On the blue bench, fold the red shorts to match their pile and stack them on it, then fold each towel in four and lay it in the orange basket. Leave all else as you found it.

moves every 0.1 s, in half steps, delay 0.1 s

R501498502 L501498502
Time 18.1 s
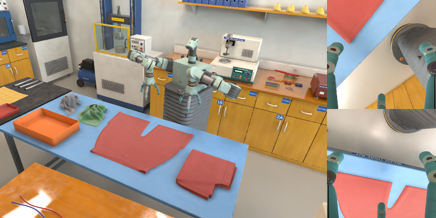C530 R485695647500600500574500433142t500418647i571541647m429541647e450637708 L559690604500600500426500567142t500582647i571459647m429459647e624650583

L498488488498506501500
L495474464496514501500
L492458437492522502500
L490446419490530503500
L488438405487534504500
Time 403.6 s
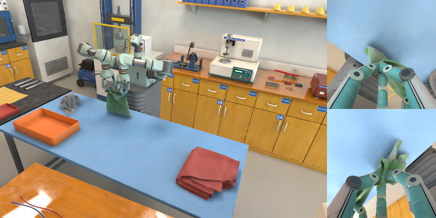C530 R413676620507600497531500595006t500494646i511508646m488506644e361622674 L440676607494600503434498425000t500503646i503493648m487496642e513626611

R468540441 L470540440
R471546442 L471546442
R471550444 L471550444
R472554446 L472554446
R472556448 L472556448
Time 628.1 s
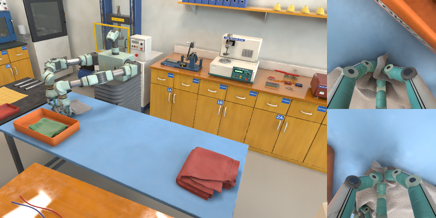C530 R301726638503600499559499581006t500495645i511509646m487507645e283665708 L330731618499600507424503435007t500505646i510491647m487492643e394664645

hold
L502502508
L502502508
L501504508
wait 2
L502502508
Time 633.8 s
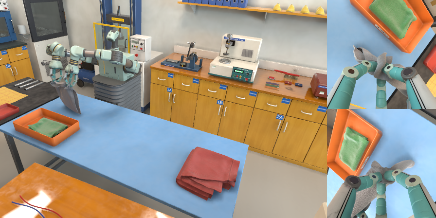C530 R310672640492593463538537585006t500495645i510509646m487507645e281638720 L341671625474592470436461434006t500506646i510491647m488492643e427621641

R508426472480498509500 L508426472483500512500
R507426468480500509500 L507428468483502512500
R506428467480500509500 L506430467481500513500
R503432465480500509500 L505436465481500513500
R503438463480498509500 L503442463481500513500
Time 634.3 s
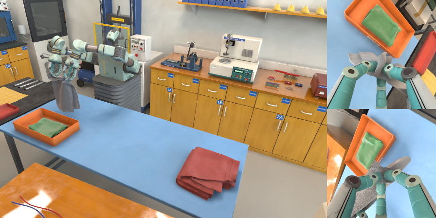C530 R311658634488586451535550579006t500495645i510509646m487506645e284632719 L342658619468586460438449440006t500506646i510491647m488492642e431616644

R502448461480498509500t500528478 L503452463480502511500
R500458460480498509500 L500460460480502511500
R499466458480500509500 L499468458480502511500
R498472454480500509500 L497472453480500511500
R494476449480500509500 L495476447480500511500
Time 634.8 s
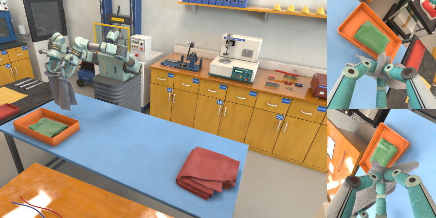C530 R311649626484578440531562572006t500494645i510508646m487506645e287629717 L342648611462578450442437448006t500506646i510491646m488493642e434614644

R492478444480500509500i464477465 L493478441480500511500
R488480439480500509500 L490480438480500511500
R487480435480498509500 L487480435480500511500
R484482432480498509500 L486482431480500511500
R483484430480498509500 L484484432480502511500
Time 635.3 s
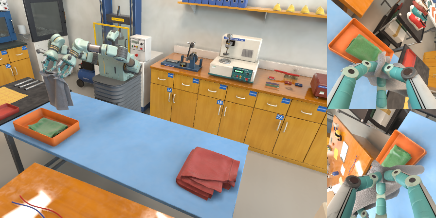C530 R309644615480569430527572564006t500494645i510508646m487506645e289631712 L340644599457568441446428456006t500506646i510491646m488493642e435616643

R483484430480500509500 L483486430482502510500
R481488430480500509500 L483488430482502510500
R481488430480500511500 L481488430482500510500
R480492433480500511500 L480490433480500511500
R479494435480500511500 L479494437480500511500
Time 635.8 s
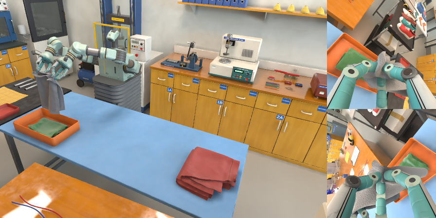C530 R305642600477558422523581554006t500494645i510508646m487506645e293635706 L336642585452558434451420466006t500506646i510491646m488493642e432621640

R478496440480500509500 L481496441482500510500m527516478
R479498442482500508500 L479498444482500510500
R479498444482500508500 L480498445482500510500i462525463
R480500445482500508500 L481500447482500510500
R481500447482500508500 L481502447482500510500
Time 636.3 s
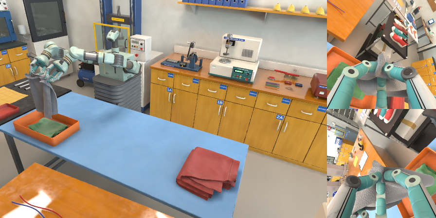C530 R301641588474547416518588544006t500494645i510508646m487506645e297640700 L332641573449546427456413476006t500506646i509491646m488493642e428627638

R479502450482500508500 L481502449484500507500
R480502452484500509500 L482502451484500507500
R479502454484500509500 L483502453484500507500
R481504456484500509500 L483502455484500507500
R482504458484500507500 L482504458486500509500
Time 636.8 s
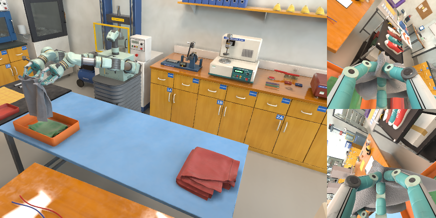C530 R296642577472536411513593534006t500494645i510508646m487506645e301645695 L327641562447535423461409485006t500506647i509491646m488494642e422633637

R483506459485500507500 L483504459486500509500
R483504461485500507500 L484504463487500506500
R484504465487500506500 L485506467487500506500
R490504476 L491502478
L496502489
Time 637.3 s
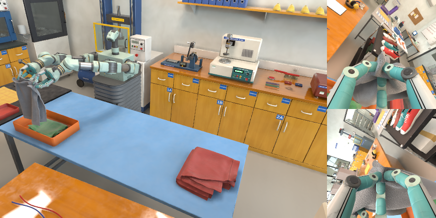C530 R292643568470526408508596525006t500494645i510508646m487506645e306649690 L324642553446526420465407493006t500506647i509491646m488494642e415640637

hold
L504496505498500501500
hold
R502498506 L504498505
hold
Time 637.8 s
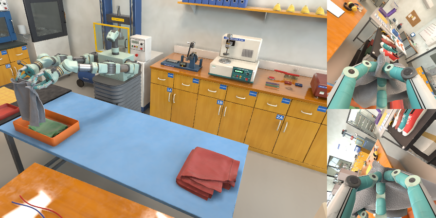C530 R291643566470524408507597523006t500494645i510508646m487506645e308650688 L323643551445524420466406496006t500506647i509491646m488494642e413642637

hold
hold
hold
hold
hold
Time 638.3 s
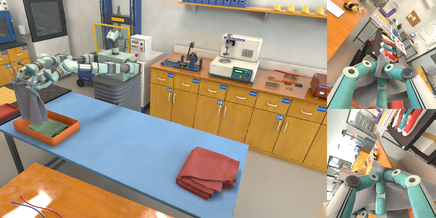C530 R291643566470524408507597523006t500494645i510508646m487506645e308650688 L323643551445523420466406496006t500506647i509491646m488494642e413642637

hold
hold
hold
hold
hold
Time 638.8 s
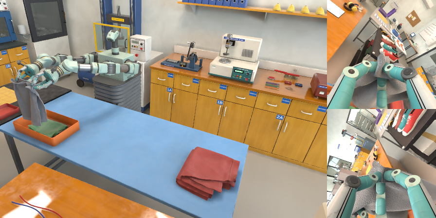C530 R291643566470524408507597523006t500494645i510508646m487506645e308650688 L323643551445524420466406496006t500506647i509491646m488494642e413642637

hold
hold
hold
hold
hold
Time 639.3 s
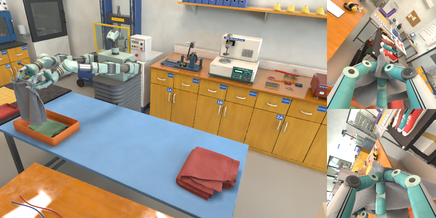C530 R291643566470524408507597523006t500494645i510508646m487506645e308650688 L323643551445523420466406496006t500506647i509491646m488494642e413642637

hold
hold
hold
R501502502498500501500 L501504504498500501500
R498510501496500501500 L498510501496500501500
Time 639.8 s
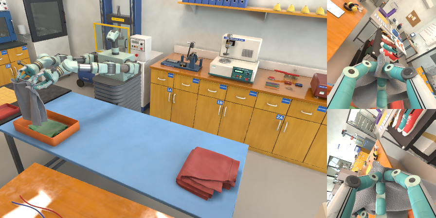C530 R291643566470524408507597523006t500494645i510508646m487506645e308650688 L323643551445523420466406496006t500506647i509491646m488494642e413642637

R495518497495502504500 L493520498
R492524496495502504500 L492524496494498502500
R490526495493502504500 L490526495495498504500
R490526495493502504500e506520494 L492528494493498504500
R490528495493502504500 L492528494493498504500
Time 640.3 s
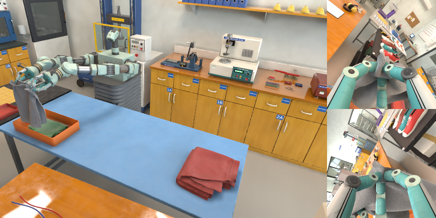C530 R290647565469521407506598521006t500494645i509508646m487506645e307653688 L321646550446521419467406498006t500506647i509491646m488494642e411645637

R490528495493502504500 L492530494492498502500
R492526494493502504500 L492528494492498502500
R492526496492502502500 L492528496492498502500
R492524496492504502500 L494526496492498502500
R493522498 L495522497
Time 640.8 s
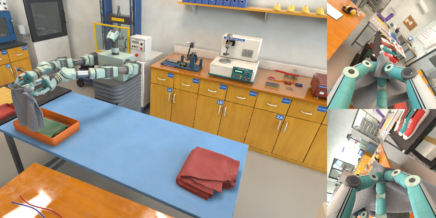C530 R288652563467516407504599516006t500494645i509508646m487506645e307657687 L319652547446516417469405501006t500506647i509491646m488494641e407650638

R498514501497502503500
R501506502 L501506504
hold
hold
hold
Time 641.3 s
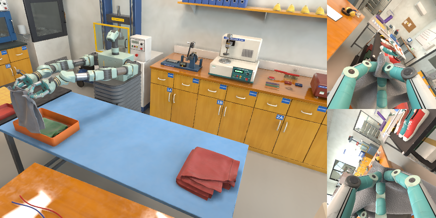C530 R286655562466514407503599514006t500494645i509508646m487506645e308660687 L317655546447514417469405504005t500506647i509491646m488494641e405653639

hold
hold
R502496508
R503496510 L508496510
hold
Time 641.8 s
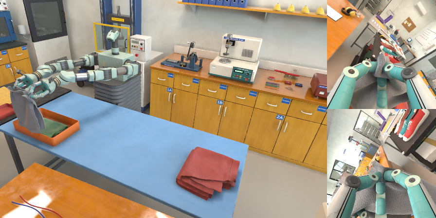C530 R286655562466514407503599514006t500494645i509508646m487506645e308660687 L317655546447514417469405504005t500506647i509491646m488494641e405653639

hold
R502498506
hold
L504498505
hold
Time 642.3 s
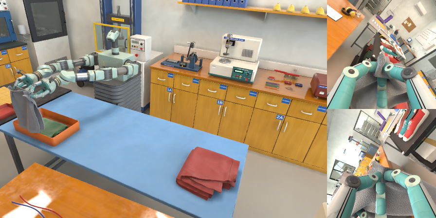C530 R286655562466514407503599514006t500494645i509508646m487506645e307660687 L318655547447514417469405503005t500506647i509492646m488494641e406653638

hold
hold
hold
hold
hold
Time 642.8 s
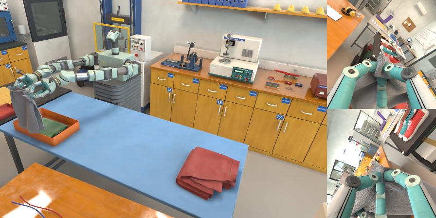C530 R286655562466514407503599514006t500494645i509508646m487506645e307660687 L317655547447514417469405504005t500506647i509491646m488494641e406653639

hold
hold
hold
hold
hold
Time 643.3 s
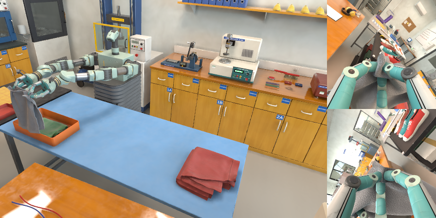C530 R286655562466514407503599514006t500494645i509508646m487506645e307660687 L317655547447514417469405504005t500506647i509491646m488494641e406653639

hold
hold
R508514510503500497500 L508514512502500499500
R512528517507500496500 L513530519506500498500
R516542530511500494500 L518542530510500497500
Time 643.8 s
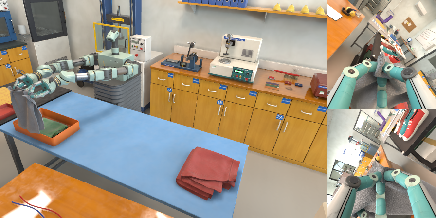C530 R286656562466515407503599514006t500494645i509508646m487506645e307660687 L317656547447515417469405503005t500506647i509492646m488494641e406653638

R521544539511500494500 L524546541511500496500
R525544551513500494500 L528546552515500493500
R529544558516500493500 L530544560516500493500
R531546563520498489500 L533546563520502491500
R534548565523498488500 L534548565524502490500
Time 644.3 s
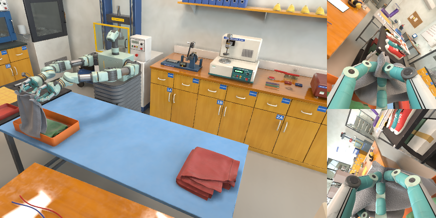C530 R290665570467524409508597523006t500494645i509508646m487506645e299664692 L322666555448524418466406495006t500506647i509491646m488494641e416653633

R531552563527496485500 L533552563527504487500
R531552562529496484500 L531552562529504486500e531484492
R527552558529496484500 L529552558529504486500e523484494
R529552556529496484500 L529552556529504486500
R528554554529498484500 L528554554529502486500
